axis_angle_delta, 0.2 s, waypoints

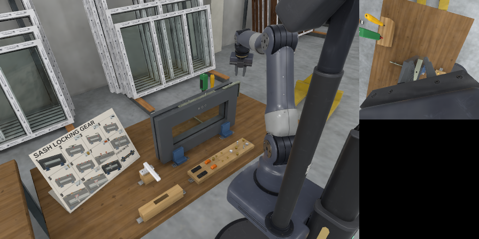R 525 -309 1084, 19 -25 -95, -84 -55 -3, 28. Base. Camera -236 648 1629, 67 -47 -57, -61 -79 -6

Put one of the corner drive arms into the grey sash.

position: 0.0 0.2 -0.2; rotation: 0.52 0.12 -0.84 8.9
